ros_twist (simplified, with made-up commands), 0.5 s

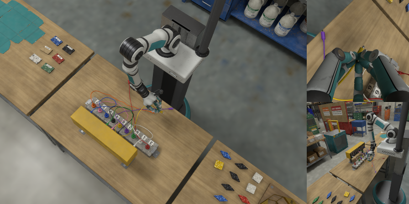R 309 151 159, -8 69 -72, 97 -12 -22, 8, tips 0 -12 145, 9 -3 144, 6 9 144, -6 11 145, -11 -6 145. Base. Camera 1022 525 1965, -37 -22 -90, -61 79 6

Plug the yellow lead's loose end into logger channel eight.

twist: {linear: {x: 0.145, y: -0.183, z: 0.053}, angular: {x: -0.01, y: -0.01, z: -1.15}}
gripper: {position: 0.000}
thumb: {thumb_x: 0.000, thumb_y: 0.000, thumb_z: 0.000}
index: {index_x: 0.000, index_y: 0.000, index_z: 0.000}
middle: {middle_x: 0.000, middle_y: 0.000, middle_z: 0.000}
ring: {ring_x: 0.000, ring_y: 0.000, ring_z: 0.000}
little: {little_x: 0.000, little_y: 0.000, little_z: 0.000}
cmd_vel: {linear: {x: 0.000, y: 0.000}, angular: {z: 0.000}}
